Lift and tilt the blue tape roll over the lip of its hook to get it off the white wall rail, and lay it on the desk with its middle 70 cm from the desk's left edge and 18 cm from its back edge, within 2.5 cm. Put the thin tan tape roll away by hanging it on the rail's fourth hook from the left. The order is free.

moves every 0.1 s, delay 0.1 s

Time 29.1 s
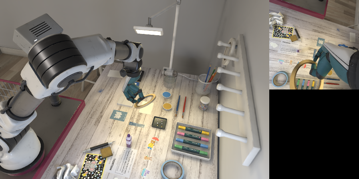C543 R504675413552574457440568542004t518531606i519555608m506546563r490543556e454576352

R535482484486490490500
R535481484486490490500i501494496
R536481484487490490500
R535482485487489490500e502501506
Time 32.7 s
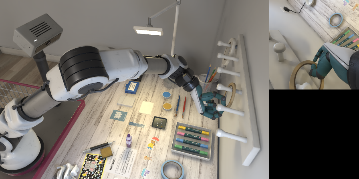C543 R579652382596503471485591461006t517529607i519555607m506546563r490543556e467587358

Rt499496499m500499506r500497506
Rt500500499m500500506r500497507
R497498501t500502499m500500506r500499506
R488497504i500501500m500499505
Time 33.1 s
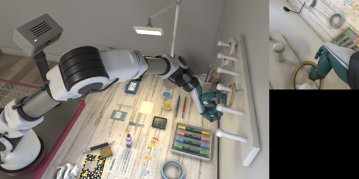C543 R579652382596503471485591461019t517523607i517569607m506545568r490540561e467587358

R477496507m500499504r500501503
R469496509
R465496510m500500501
R461496511e483483501
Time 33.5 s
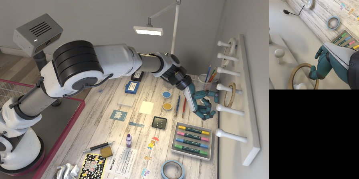C543 R573651384596503471485591461018t517524606i517570607m506544573r490540566e462583358

R456496513e481482502
R456497512e481483503
R457496513
R467497510
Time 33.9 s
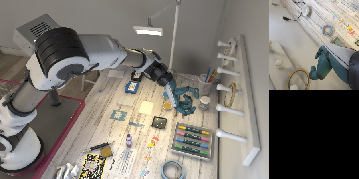C543 R554650389596503472486591461018t517524606i517570607m506544574r490540566e454575359

R476497508
R488498504
R495499501
R499499500
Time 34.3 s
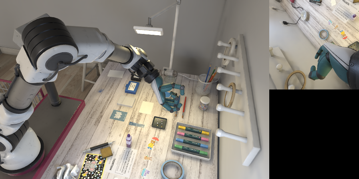C543 R544650392596503472486591461018t517524606i517570607m506544574r490540566e449571361

hold
hold
hold
hold
